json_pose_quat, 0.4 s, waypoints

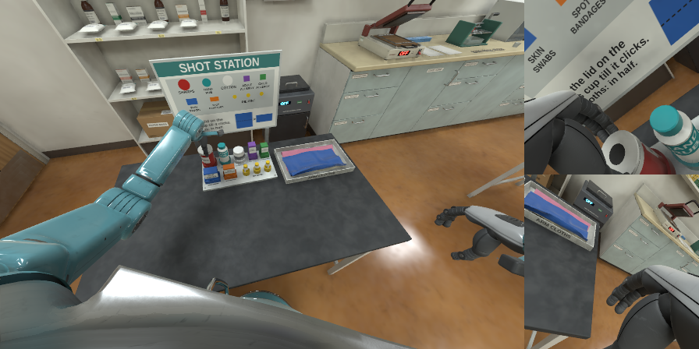R 357 -377 203, 0 0 -100, 100 -1 0, 62, tips 15 8 124, 21 86 125, 4 85 125. L 604 370 111, 4 2 -100, -84 -54 -5, 53, tips 16 -10 125, 21 -78 125, 4 -78 125. Base. Camera 125 17 609, 61 14 -78, 22 -98 0
{"right": {"position": [0.357, -0.377, 0.203], "rotation": [0.002, 0.709, 0.705, 0.000], "gripper": 0.062, "thumb": [0.015, 0.008, 0.124], "index": [0.021, 0.086, 0.125], "middle": [0.004, 0.085, 0.125]}, "left": {"position": [0.604, 0.370, 0.111], "rotation": [0.020, -0.878, 0.478, -0.011], "gripper": 0.053, "thumb": [0.016, -0.010, 0.125], "index": [0.021, -0.078, 0.125], "middle": [0.004, -0.078, 0.125]}, "base": [0.000, 0.000, 0.000]}

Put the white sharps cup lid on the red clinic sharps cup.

{"right": {"position": [0.357, -0.376, 0.203], "gripper": 0.063, "index": [0.021, 0.085, 0.125], "middle": [0.004, 0.085, 0.126]}, "left": {"position": [0.603, 0.370, 0.108], "rotation": [0.009, -0.878, 0.478, -0.004], "gripper": 0.038, "thumb": [0.015, -0.020, 0.124], "index": [0.021, -0.072, 0.125], "middle": [0.004, -0.073, 0.125]}}
